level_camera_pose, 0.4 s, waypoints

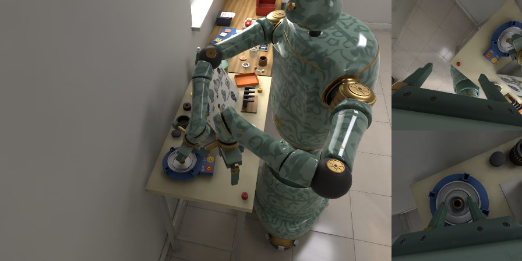R -134 1015 799, -40 90 19, 41 -1 91, 47. L 48 814 577, 0 100 0, -26 0 97, 110. Base. Camera 1102, -5 74 67, 100 7 0
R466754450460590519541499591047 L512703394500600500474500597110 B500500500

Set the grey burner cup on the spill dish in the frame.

R466760450460590519541499591037
